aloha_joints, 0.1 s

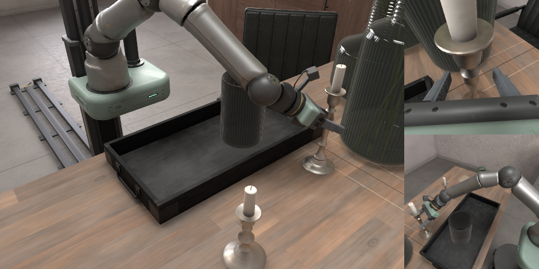R joints -7 52 11 75 76 38 -111, 739 314 150, 38 78 -50, 90 -43 0, 72. Torso joints 448. Camera 1159 -415 648, -66 49 -57, 60 80 -1
[-0.114, 0.904, 0.186, 1.316, 1.318, 0.659, -1.944, 0.65, 0.448]

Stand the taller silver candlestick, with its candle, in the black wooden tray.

[-0.114, 0.904, 0.186, 1.314, 1.317, 0.660, -1.943, 0.35, 0.448]
